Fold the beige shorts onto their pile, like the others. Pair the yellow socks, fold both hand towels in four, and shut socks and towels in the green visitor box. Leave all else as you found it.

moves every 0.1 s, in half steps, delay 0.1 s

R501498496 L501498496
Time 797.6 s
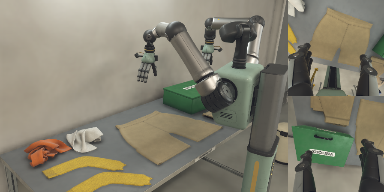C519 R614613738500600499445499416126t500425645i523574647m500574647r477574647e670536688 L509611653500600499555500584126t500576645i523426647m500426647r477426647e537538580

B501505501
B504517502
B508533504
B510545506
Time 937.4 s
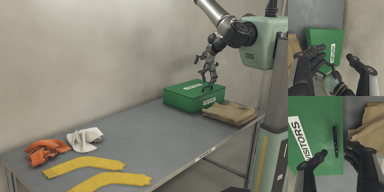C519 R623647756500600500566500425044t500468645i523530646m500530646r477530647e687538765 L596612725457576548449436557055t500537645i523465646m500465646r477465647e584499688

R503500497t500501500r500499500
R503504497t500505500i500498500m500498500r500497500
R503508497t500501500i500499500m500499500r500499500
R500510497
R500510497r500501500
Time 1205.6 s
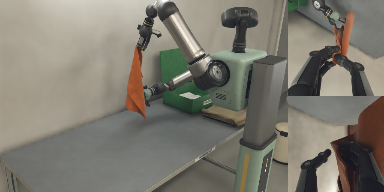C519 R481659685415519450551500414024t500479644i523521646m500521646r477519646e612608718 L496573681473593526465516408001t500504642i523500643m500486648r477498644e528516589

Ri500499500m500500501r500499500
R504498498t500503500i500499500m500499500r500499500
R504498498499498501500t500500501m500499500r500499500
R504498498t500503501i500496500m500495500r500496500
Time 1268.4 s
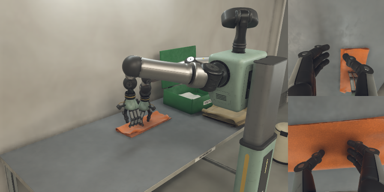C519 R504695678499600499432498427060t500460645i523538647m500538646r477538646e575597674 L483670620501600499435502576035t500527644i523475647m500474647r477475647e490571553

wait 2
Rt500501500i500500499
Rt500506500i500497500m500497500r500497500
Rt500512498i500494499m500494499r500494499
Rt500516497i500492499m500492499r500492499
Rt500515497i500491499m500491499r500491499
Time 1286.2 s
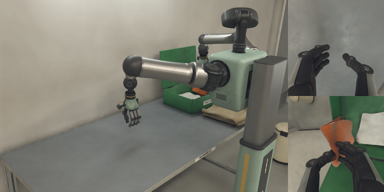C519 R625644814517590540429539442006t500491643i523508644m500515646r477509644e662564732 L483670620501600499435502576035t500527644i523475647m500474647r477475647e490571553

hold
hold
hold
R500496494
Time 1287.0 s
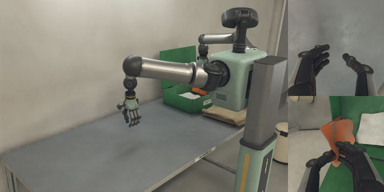C519 R625644814517590540429539442006t500491643i523508644m500515646r477509644e662564732 L483670620501600499435502576035t500527644i523475647m500474647r477475647e490571553

hold
hold
hold
hold
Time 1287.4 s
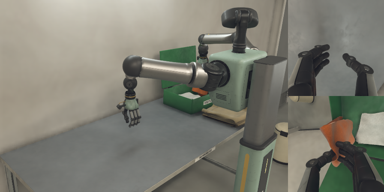C519 R625644814517590540429539442006t500491643i523508644m500515646r477509644e662564732 L483670620501600499435502576035t500527644i523475647m500474647r477475647e490571553

hold
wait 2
R501502496
R498506493
R494512492
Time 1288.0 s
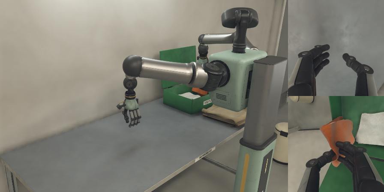C519 R625645814517590540429539442006t500491643i523508644m500515646r477509644e662564732 L483670620501600499435502576035t500527644i523475647m500474647r477475647e490571553

R493518490
R491522489
R490522488
R487518488e490520505
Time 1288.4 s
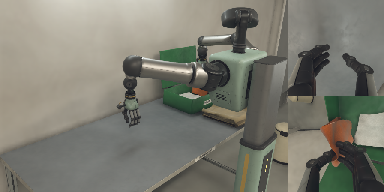C519 R623649812517590540429539442006t500491643i523508644m500515646r477508644e662566733 L483670620501600499435502576035t500527644i523475647m500474647r477475647e490571553

R487516485e490518505
R487512485e489512503
R485506483
R482504481
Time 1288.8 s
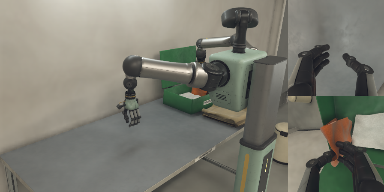C519 R620653810517590540429539442006t500491643i523508644m500515646r477508644e661569734 L483670620501600499435502576035t500527644i523475647m500474647r477475647e490571553

R478504479
R478504479
R480502478
R480504478
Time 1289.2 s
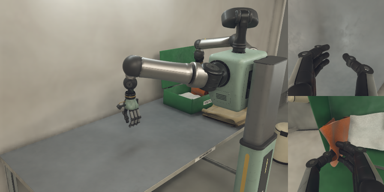C519 R615654806517590540429539442006t500491643i523508644m500515646r477508644e659569734 L483670620501600499435502576035t500527644i523475647m500474647r477475647e490571553

R480506478
R480508478
R480510481499500499500
R481512482
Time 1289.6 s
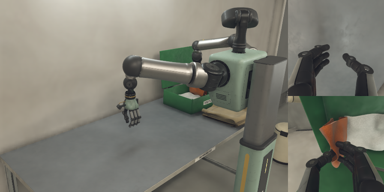C519 R610656801517590540429540442006t500491643i523508644m500515646r477508644e656570734 L483670620501600499435502576035t500527644i523475647m500474647r477475647e490571553

R481514482499502499500
R481516482499502499500
R481518482499502499500
R484518482499500499500
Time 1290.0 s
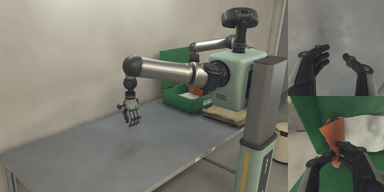C519 R606660798518590539429540442006t500491643i523508644m500515646r477508644e652572734 L483670620501600499435502576035t500527644i523475647m500474647r477475647e490571553

R483518484499500499500
R483518484
R483518484
R483520484
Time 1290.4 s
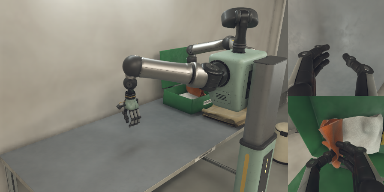C519 R602664795519590538429540442006t500491643i523508644m500515646r477508644e648574734 L483670620501600499435502576035t500527644i523475647m500474647r477475647e490571553

R484520485
R484522485
R484522485
R484520485
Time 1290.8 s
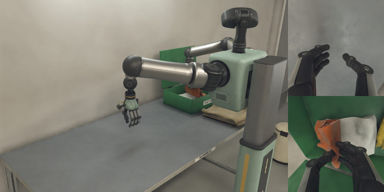C519 R598669792519590538429540442006t500491643i523508644m500515646r477508644e644576734 L483670620501600499435502576035t500527644i523475647m500474647r477475647e490571553

R485520486
R485520486
R485518486
R485518486
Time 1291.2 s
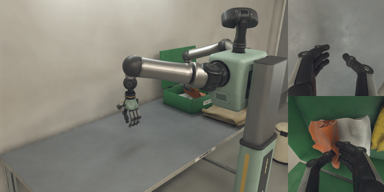C519 R594674789519590538429540442006t500491643i523508644m500515646r477508644e641579733 L483670620501600499435502576035t500527644i523475647m500474647r477475647e490571553

R485518486497500500500e470506494
R484518485494500500500e470510494
R484518485e474516495
R484520485496500502500e477516495
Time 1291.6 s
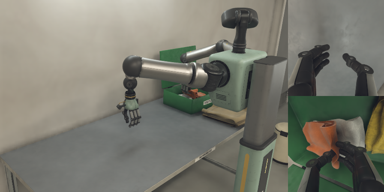C519 R591678786520591536429538441006t500491643i523508644m500515646r477508644e637581732 L483670620501600499435502576035t500527644i523475647m500474647r477475647e490571553

R485518486496500502500
R487516488494500500500
R488512489493500502500
R491508492
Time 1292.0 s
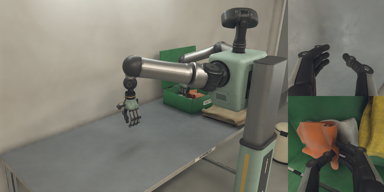C519 R587683784519593532429536440006t500492643i523508644m500515647r477508644e633583732 L483670620501600499435502576035t500527644i523475647m500474647r477475647e490571553

R497504494497500500500r500497500
hold
hold
Ri500497499
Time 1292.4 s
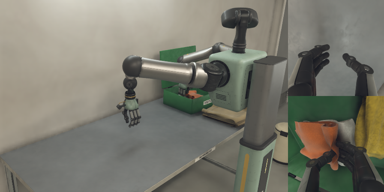C519 R586684783519593530429534439006t500492643i523508644m500515647r477507645e632584731 L483670620501600499435502576035t500527644i523475647m500474647r477475647e490571553

hold
Rm500490497
hold
R503498500
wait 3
R500500497
R497500494
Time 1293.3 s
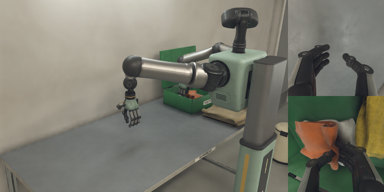C519 R586684783519593530429534439006t500491643i523507644m500515647r477507645e632584731 L483670620501600499435502576035t500527644i523475647m500474647r477475647e490571553

R494500492
R493500490
R491500489
R491500489
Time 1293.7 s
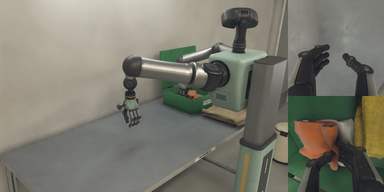C519 R584684781519593531429534439006t500491643i523507644m500515647r477507645e631584731 L483670620501600499435502576035t500527644i523475647m500474647r477475647e490571553

R493500487
R493500490499500501500t500509496i500498500m500491497
R494500492497500503500t500507497i500499500m500492497r500499499
R497498494496500504500
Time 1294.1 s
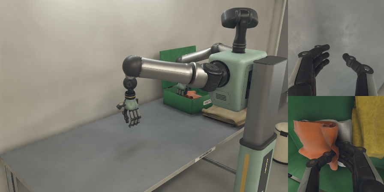C519 R582685780518594530428533439006t500491643i523508645m500515647r477507645e630585731 L483670620501600499435502576035t500527644i523475647m500474647r477475647e490571553

R498496496495500506500t500504498i500501500m500494498r500501500
R498496496493500507500t500498500i500504501m500497499r500504501
R501496496492500509500t500491502i500508502m500502500r500508502
R500496497492500509500t500493502i500505502m500499500r500505502
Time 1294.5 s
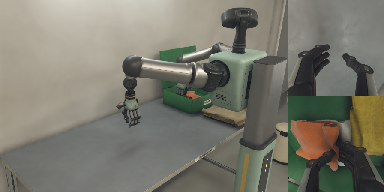C519 R582684779514596525427527437009t500489643i523511646m500515647r477511646e633584731 L483670620501600499435502576035t500527644i523475647m500474647r477475647e490571553

R500496497493500510500t500490502i500506501m500503500r500507501
R500496497492500509500t500496501i500502500m500501500r500502500
R500496497492500509500t500495500i500505500m500504500r500505500
R500496497493500507500t500499500i500501500m500501500r500501500
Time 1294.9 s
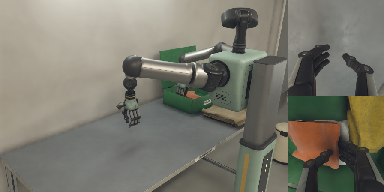C519 R581684778507598519425518436018t500482645i523516646m500517647r477516647e636584732 L483670620501600499435502576035t500527644i523475647m500474647r477475647e490571553

R501496496495500506500t500496500i500504500m500504500r500504500
R497498494495500506500t500494500i500507500m500506500r500506500
R494498492t500492500i500508500m500507500r500508500
R493500490t500494500r500506500
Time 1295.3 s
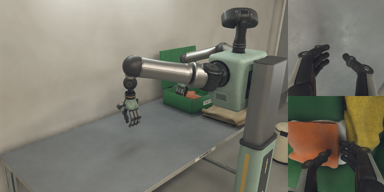C519 R580684778504599515425513435028t500476645i523522647m500522647r477522647e638584733 L483670620501600499435502576035t500527644i523475647m500474647r477475647e490571553

R490500488
R487500485
R485498483
R485498483
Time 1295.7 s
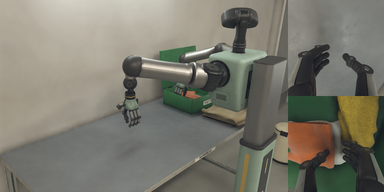C519 R577684775504599516425513435034t500473645i523525647m500525647r477525647e636585732 L483670620501600499435502576035t500527644i523475647m500474647r477475647e490571553

R487500485
R488500486
R491498489
R494496492
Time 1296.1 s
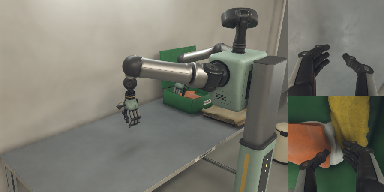C519 R574684772504599516425513435035t500473645i523525647m500525647r477525647e634585732 L483670620501600499435502576035t500527644i523475647m500474647r477475647e490571553

R500490494
R506480497
R508464497
R511450494
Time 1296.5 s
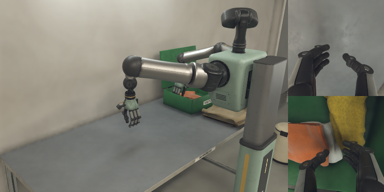C519 R574680771504599516425513435035t500473645i523525647m500525647r477525647e635583732 L483670620501600499435502576035t500527644i523475647m500474647r477475647e490571553

R514436494e513462501
R514432494e513452498
R514428494e510446495
R514430494e507446493
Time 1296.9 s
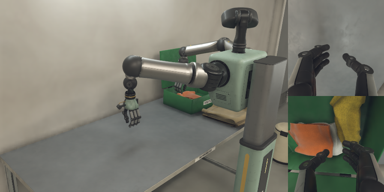C519 R577666770504599516425513435035t500473645i523525647m500525647r477525647e640573732 L483670620501600499435502576035t500527644i523475647m500474647r477475647e490571553

R513436493e505450491
R511446494
R510458495
R506472497
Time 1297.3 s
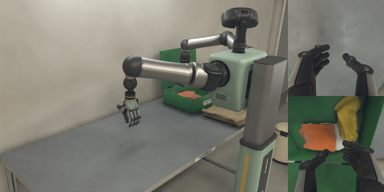C519 R579654770504599516425513435035t500473645i523525647m500525647r477525647e643564731 L483670620501600499435502576035t500527644i523475647m500474647r477475647e490571553

R503486497
hold
hold
R506498497500492500500
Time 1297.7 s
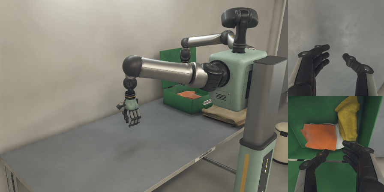C519 R579653769504599516425513435035t500473645i523525647m500525647r477525647e643563731 L483670620501600499435502576035t500527644i523475647m500474647r477475647e490571553

R508498497497484500500
R514496497497480500500
R518494495499476499500
R522492494499474499500
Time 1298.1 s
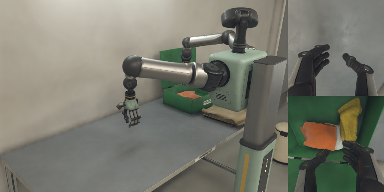C519 R582652769502599515435513425035t500473645i523525647m500525647r477525647e647563731 L483670620501600499435502576035t500527644i523475647m500474647r477475647e490571553

R525492491497472497500t500501500i500499500r500499500
R529492489496470499500
R535492489496470499500
R538490489497468497500e535488497
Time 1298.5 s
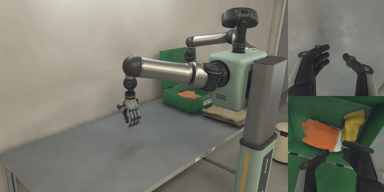C519 R588651767500599513453511412034t500473645i523525647m500525647r477525647e654562732 L483670620501600499435502576035t500527644i523475647m500474647r477475647e490571553

R539488487497466497500m500499500
R541488486496464499500
R543488486496464499500
R543488486497464497500
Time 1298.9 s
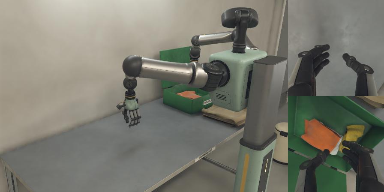C519 R596648765499599510478510403033t500473645i523525647m500524647r477525647e664560731 L483670620501600499435502576035t500527644i523475647m500474647r477475647e490571553

R543488486497464497500t500501500
R545488487496464499500
R545486487496462499500
R543488486497464497500
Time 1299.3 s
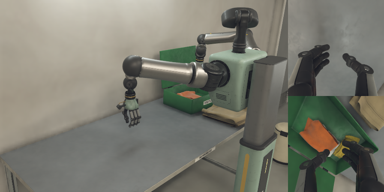C519 R606646762498600507506507400032t500474645i523525647m500524647r477525647e674560730 L483670620501600499435502576035t500527644i523475647m500474647r477475647e490571553

R542488485497464497500i500499500r500499500e529496492
R541488486496464496500e527496492
R538488489497466497500e524498492
R538490489496468499500
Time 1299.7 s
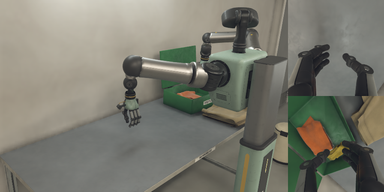C519 R614644760498600504532505405032t500474645i523524647m500524647r477524647e682560728 L483670620501600499435502576035t500527644i523475647m500474647r477475647e490571553

R535490489496468499500
R531490488497470497500
R527492489497472497500t500501500m500499500
R521492492497476497500
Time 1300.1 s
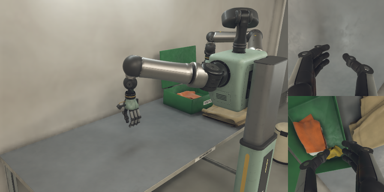C519 R621642758499600501553502415032t500474645i523524647m500524647r477524647e688561726 L483670620501600499435502576035t500527644i523475647m500474647r477475647e490571553

R517494494497476497500e504490496
R513496495499478499500e501488496
R510496495499482499500e497488497
Re493496502
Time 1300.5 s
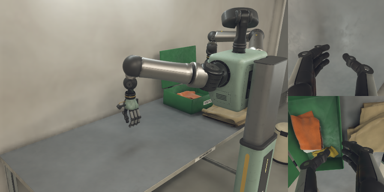C519 R624641757500600500566500425031t500475645i523524647m500523647r477524647e689560725 L483670620501600499435502576035t500527644i523475647m500474647r477475647e490571553

hold
R500498497500500500500
hold
R501498499
hold
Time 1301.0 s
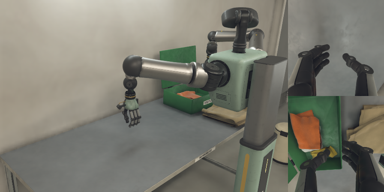C519 R624641757500600499567499425031t500475645i523524647m500523647r477524647e689560725 L483670620501600499435502576035t500527644i523475647m500474647r477475647e490571553

R501496499 L501496499
R500486497e496486502 L501486499e499488504
R500474497e496472502 L501474499e499476504
R503462497e496460502 L500464497e499464504
R503452497e496454502 L501454496e499456504
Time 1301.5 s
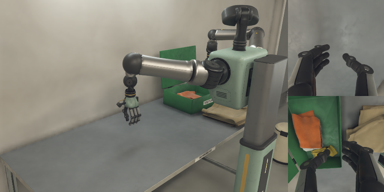C519 R624636757500600499567499425031t500475645i523524647m500523647r477524647e689555725 L483665620501600499435502576035t500527644i523475647m500474647r477475647e490567553

R501442499e494448500 L501444499e500448503
R501444499e494450500 L501442499e500450503
R500452497e494454500 L501452499e499456504
R500456497e494456500 L501456499e499458504
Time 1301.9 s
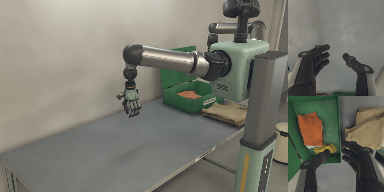C519 R624625757500600499567499425031t500475645i523524647m500523647r477524647e689544725 L483653620501600499435502576035t500527644i523475647m500474647r477475647e490556553

R500456497e496458502 L501458499e499460504
R501456499e496456502 L501458499e499458504
R503458497e496454502 L500458497e499458504
R503456497e496454502 L500456497e499456504
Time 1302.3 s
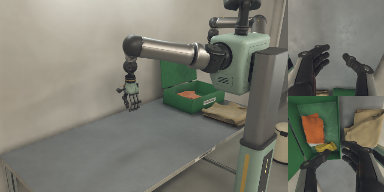C519 R624616757500600499567499425031t500475645i523524647m500523647r477524647e689535725 L483644621501600499435502576035t500527644i523475647m500474647r477475647e490547553

R500452497e496454502 L503454497e499456504
R500452497e494454500 L501452499e500454506
R501458499e494458500 L501458499e500460506
R501464499e496462502 L501464499e499466504
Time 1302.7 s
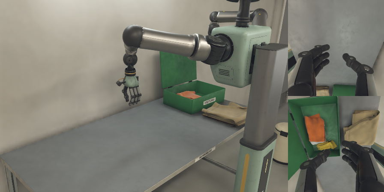C519 R624606757500600499567499425031t500475645i523524647m500523647r477524647e689526725 L483635620501600499435502576035t500527644i523475647m500474647r477475647e490538553

R500466497e494462503 L501468499e497464506
R500474497e494466503 L500474497e499466507
R503486497e496478502 L501486496
R503496497e496494502
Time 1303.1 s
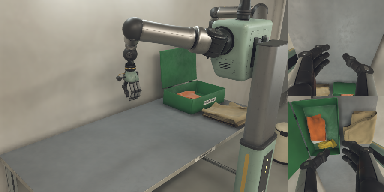C519 R624601757500600499567499425031t500475645i523524647m500523647r477524647e689519725 L483630620501600499435502576035t500527644i523475647m500474647r477475647e490531553

hold
hold
hold
L501498499
hold
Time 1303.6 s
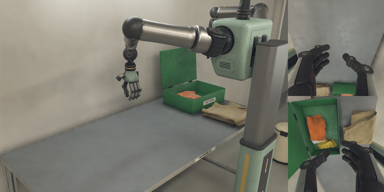C519 R624601757500600499567499425031t500475645i523524647m500523647r477524647e689520725 L483630620501600499435502576035t500527644i523475647m500474647r477475647e490531553

R498496496 B500499499
R496498493 B500498499
R493498493500498500500 B500497499
R491498492 B500496498
R490498490 B500495497
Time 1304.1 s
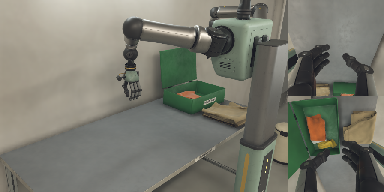C519 R623601757500600499567499426031t500475645i523524647m500523647r477524647e689519726 L484630621501600499435502576035t500527644i523475647m500474647r477475647e490531555

R487498488 B501494497
R484498488500498500500 B501493497
R483498486 B501492496
R481498485 B500492496
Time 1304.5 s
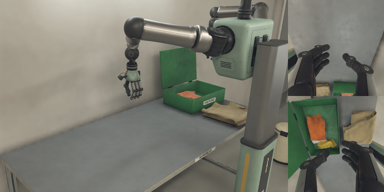C519 R623601757501600499567499426031t500475645i523524647m500523647r477524647e690518728 L486630625501600499436502577035t500527644i523475647m500474647r477475647e492531559

R478498482501498501500 B500491495
R477498481 B500490495
R475498480500498500500 B501489494
R471498481499498501500 B501488494
